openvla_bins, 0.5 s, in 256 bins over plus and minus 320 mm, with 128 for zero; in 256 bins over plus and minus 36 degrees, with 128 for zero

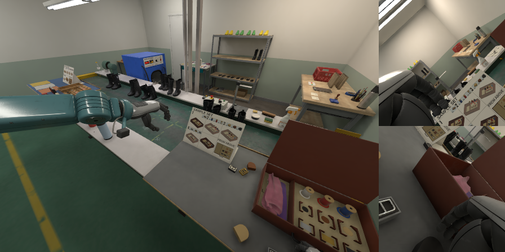R 440 530 487, 1 75 66, 15 -65 74, 52, tips 15 13 124, 21 80 125, 4 80 125. L -108 -12 491, 28 53 80, -62 74 -27, 41, tips 15 -19 124, 21 -75 125, 4 -75 125. Base. Head 0 37. Camera 762, 0 -80 -60

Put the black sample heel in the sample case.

128 132 131 128 128 128 138 128 128 128 128 128 128 128 128 128 128 128 128 128 128 128 110 128 128 128 128 128 128 128 128 128 128 128 128 128 128
